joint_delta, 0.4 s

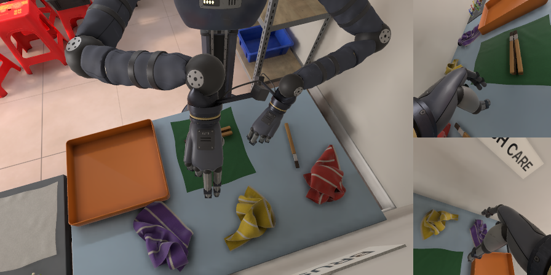R joints 82 18 -73 90 47 -90 66, 611 -14 323, 0 0 -100, 100 0 0, 96, tips 15 -12 123, 24 105 124, 6 106 125, -10 40 66, -21 39 59. L joints 23 54 -60 124 29 -52 28, 391 142 63, 0 1 -100, -77 64 0, 31, tips 15 -24 125, 24 -70 126, 7 -70 126, -10 -40 66, -21 -39 60. Torso joints 765. Base. Camera 797 -7 847, -45 -4 -89, -3 100 -3

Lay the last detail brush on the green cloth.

Rt500500500i500500500m499500500r500500500l500500500 L599609422430822655139499t500500500i500500500m500500500r500500500l500500499
